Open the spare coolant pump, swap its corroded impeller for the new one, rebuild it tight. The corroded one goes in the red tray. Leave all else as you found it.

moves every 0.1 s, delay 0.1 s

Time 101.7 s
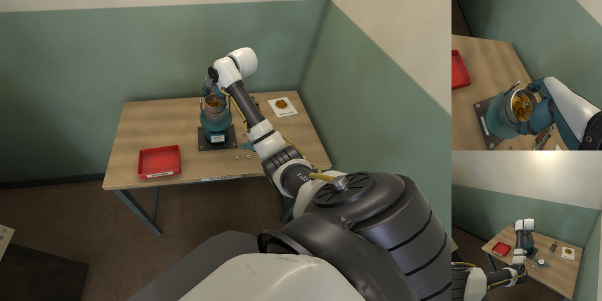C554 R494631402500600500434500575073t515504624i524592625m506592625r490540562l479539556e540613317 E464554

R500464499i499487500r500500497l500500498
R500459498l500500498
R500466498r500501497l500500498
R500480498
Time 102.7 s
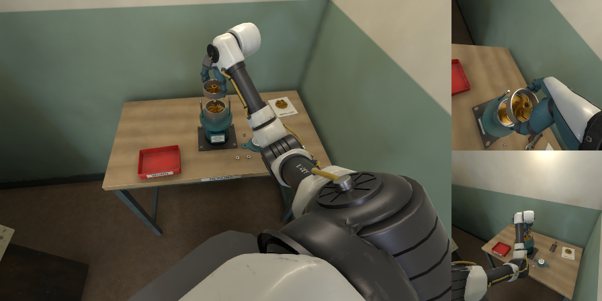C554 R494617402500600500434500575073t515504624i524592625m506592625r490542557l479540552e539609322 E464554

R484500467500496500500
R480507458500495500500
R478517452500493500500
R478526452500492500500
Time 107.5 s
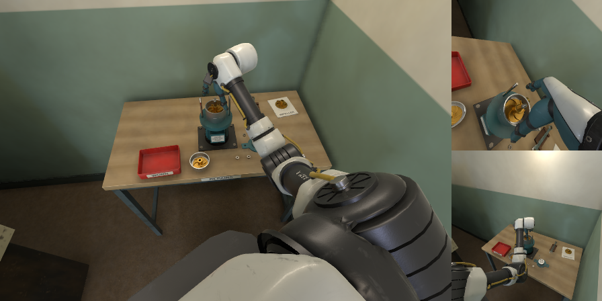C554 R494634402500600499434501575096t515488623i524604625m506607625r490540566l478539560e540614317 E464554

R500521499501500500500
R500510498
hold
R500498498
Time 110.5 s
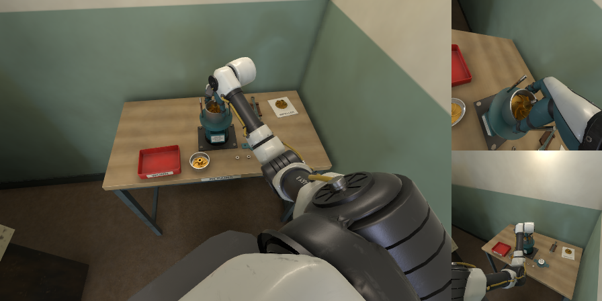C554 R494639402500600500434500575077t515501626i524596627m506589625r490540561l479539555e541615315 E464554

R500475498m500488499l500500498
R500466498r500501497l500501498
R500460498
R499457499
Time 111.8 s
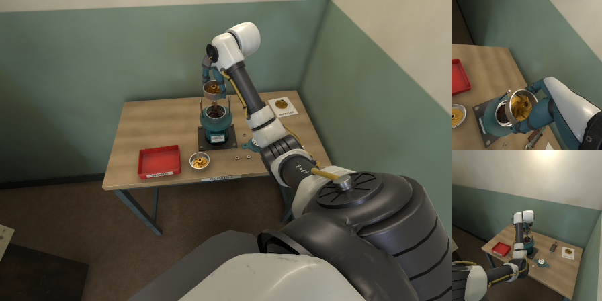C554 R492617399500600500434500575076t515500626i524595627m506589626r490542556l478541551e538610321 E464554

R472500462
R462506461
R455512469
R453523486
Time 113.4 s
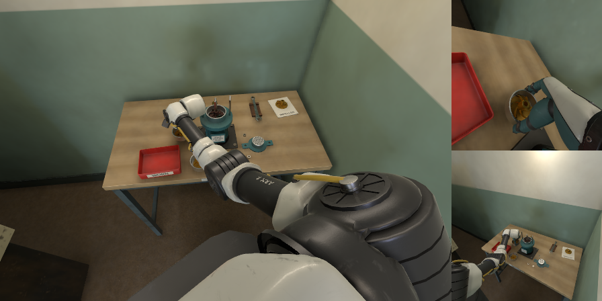C554 R456675400500600499433501575076t515501626i524594628m506589626r490542556l478541551e505609312 E464554

R501513500
R501505499
hold
hold
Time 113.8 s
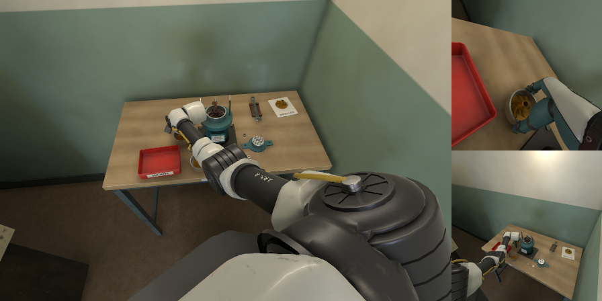C554 R456679401500600500434500575076t515501626i524594628m506589626r490542556l478541551e504608314 E464554

R500498499500500500500
hold
hold
hold
R500499499t499513501i499498500m501490499
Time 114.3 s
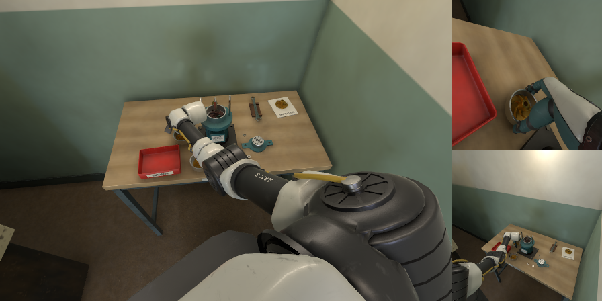C554 R456679401499600500434499575076t515501626i524594628m506589626r490542556l478541551e505608313 E464554

R501501499t500506501i500499500m500496500
Rt500499500i500501500m500501500
R501500498t500498500i500502500m500503500
Rt500497500m500505500
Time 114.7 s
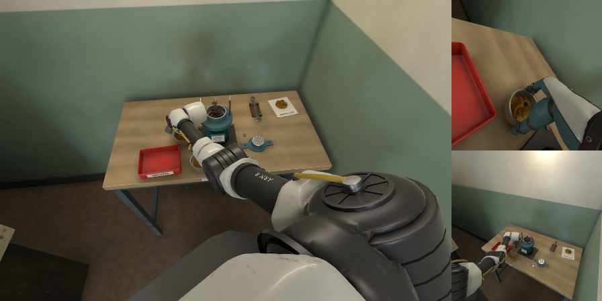C554 R456679401499600500434499575080t515497626i524595627m506590626r490542556l478541551e505608314 E464554

Rt500495499i500505499m500517500r500500503l500500502
Rt500492498i500509498r500499504l500499503
Ri500511496r500497505l501498506
Ri500507498r500499505l500499504
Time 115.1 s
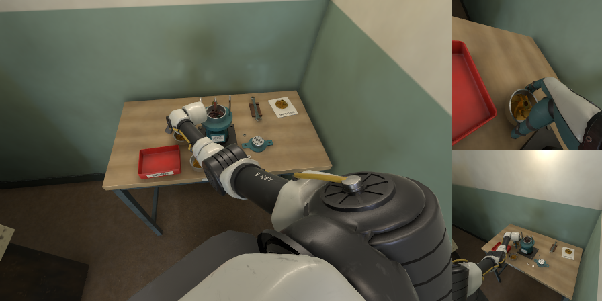C554 R456679400500600500434500575096t515490624i524603625m506606626r490541560l478540554e505608314 E464554

R500493498t500513500i500490500m500488499r500499506l501499505
R500485498t500515501i500484501r500500504
R500473499t500513500i500486500m500489499
R500463499t500508500i500488500m500488500l500500501
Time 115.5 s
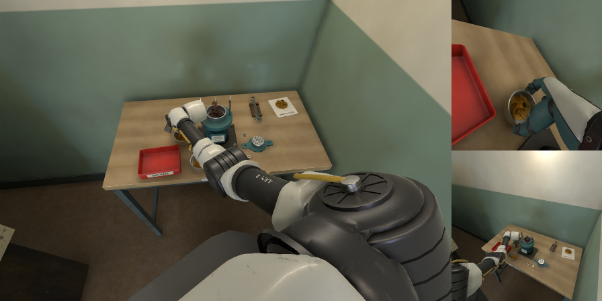C554 R456675400500600500434500575076t515502624i524591625m506594625r490540566l479539559e506610312 E464554

R500454499t500498500i500501500m500487500
R501451498500499499500m500488500
R503449499m500488500
R504448499499498500500i500502500m500488500
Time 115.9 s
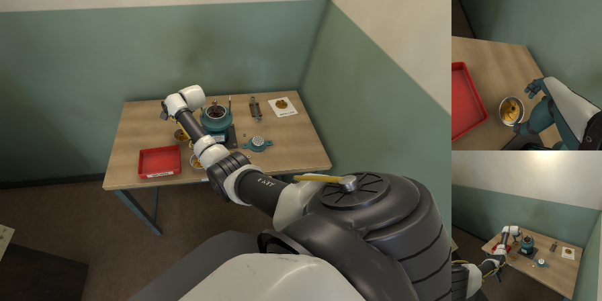C554 R457657400500600501433500574069t515501624i524592625m506579625r490540566l479539560e507612311 E464554

R505448499m500489500
R507448499500498500500t500510501i500494501m500499500
R511449499500498500500t501529498i499484500m500494497r500501498l500500498
R515451499500498500500t500510500i500490500m500496500r500501500l501500500
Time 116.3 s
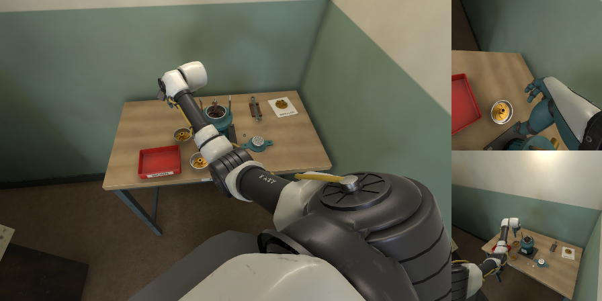C554 R460638401500600500431500573051t515512625i523585626m506570624r490540565l479539559e509610314 E464554

R521453499500498500500t500509499i500490499m500497501r500500501
R528457500500498500500t499507500i501488500m500499502l500500501
R535468500499498500500i500488500
R543479500499498500500t501509498i500496499m500495498r500500499
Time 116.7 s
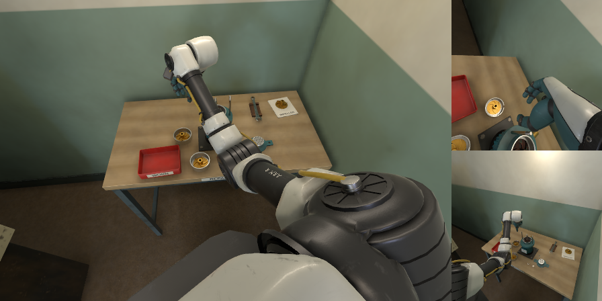C554 R470622401500600500429500571029t515524624i524570626m506567625r490540566l479539560e516608319 E464554

R547489500t503525492i499489497m500487495r500500497l500500498
R549495500500498500500t500503499i500497499m500498499r500500499l501500500
R543500500t501511497i499491499m500496499r500500499l500500498
R534504499t498488504i501503502m500508503r500500502l500500501
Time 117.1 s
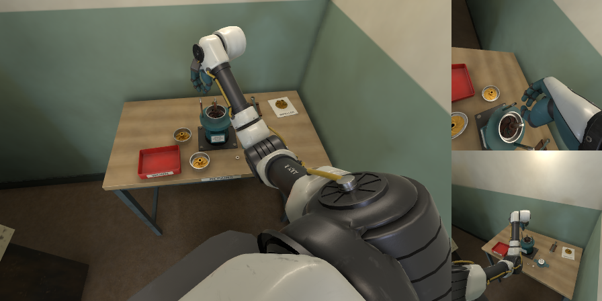C554 R488620402500600500428500569010t516537621i523563624m506560623r490540565l479539559e534609322 E464554

R522511499
R510522499
R502531499i500502500
R500535498m500501500
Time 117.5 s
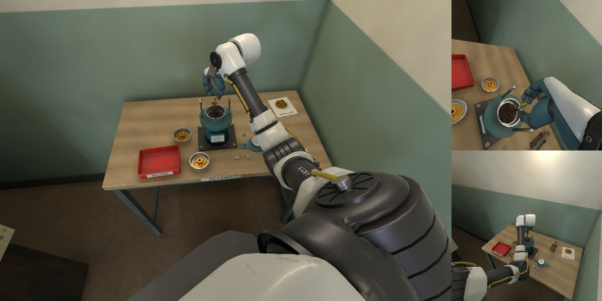C554 R494628402500600500428500569023t515528624i524566625m506566625r490540566l478539559e541611320 E464554

R500534498
R500531498
R500526499
R500519499
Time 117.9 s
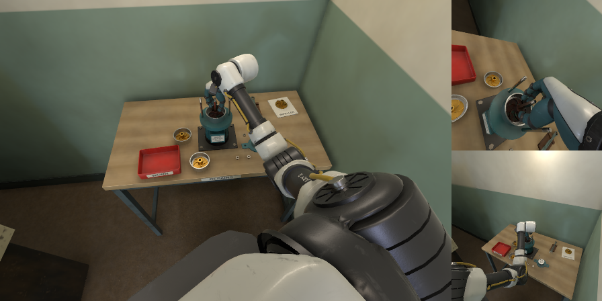C554 R494641402500600500428500569024t515528624i524566625m506566625r490540566l478539559e542615316 E464554

R500511499
hold
hold
hold
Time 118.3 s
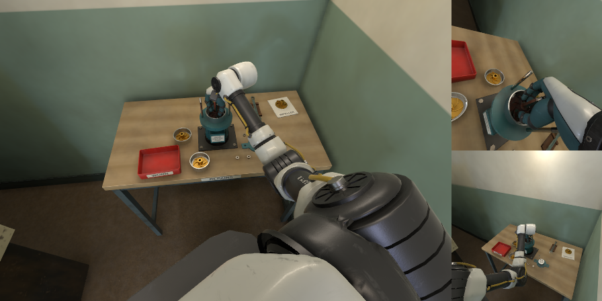C554 R494644402500600500428500569024t515528624i524566625m506566625r490540566l478539559e542615315 E464554

Rt500504500i500496500m500496500
hold
Rt500504500i500496500m500496500
R499498498t500504500i500496500m500496500
Rt500499500i500495500m500496500
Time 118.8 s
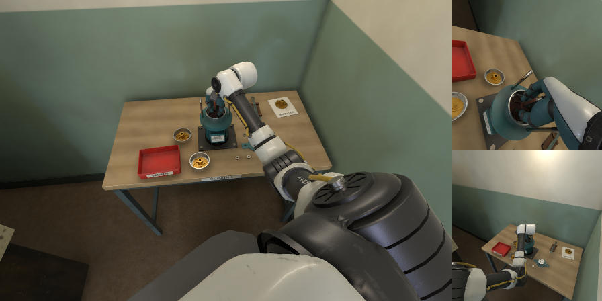C554 R494644402500600500428500569016t515531624i524562625m506561625r490540566l478539559e541616315 E464554

Ri499500500m500496500
Rt501502500i499499500m500500499
Rt501511497i499495498m500497498r500500498l500500499
Rt502518495i499491497m500493497r500500497l501500497
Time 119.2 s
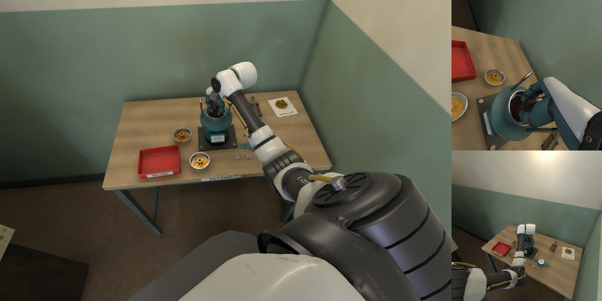C554 R494644402500600500428500569014t515532624i523561626m506560625r490540566l478539559e541616315 E464554

R500498499i499491497r500500497
Rt502516495r500500497l501501497
Rm499493497r500500497l501501497
Rr500500497
